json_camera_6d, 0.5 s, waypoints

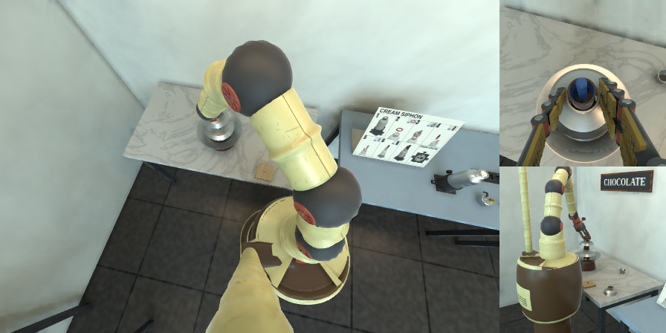R -178 -280 930, -9 -26 96, 99 -14 6, 51. Camera 1069, 0 -36 -93
{"arm": {"position": [-0.178, -0.280, 0.930], "rotation": [-0.125, -0.955, -0.270, 0.988, -0.145, 0.057], "gripper": 0.051}}

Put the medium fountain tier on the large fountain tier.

{"arm": {"position": [-0.178, -0.266, 0.965], "rotation": [-0.117, -0.955, -0.271, 0.990, -0.135, 0.051], "gripper": 0.041}}
